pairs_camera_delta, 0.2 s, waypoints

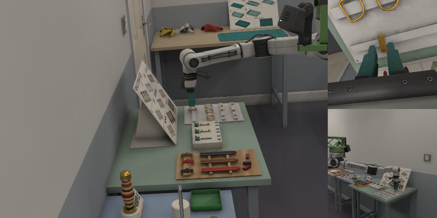R 136 -30 2152, 9 93 35, -12 36 -92, 22. Base. Camera 805, -9 -93 -36

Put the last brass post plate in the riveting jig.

position x=+0 y=+0 z=+0 rotation rx=+0.2 ry=+0.0 rz=+0.1 | base forward=+0 left=+0 turn_left=+0.0
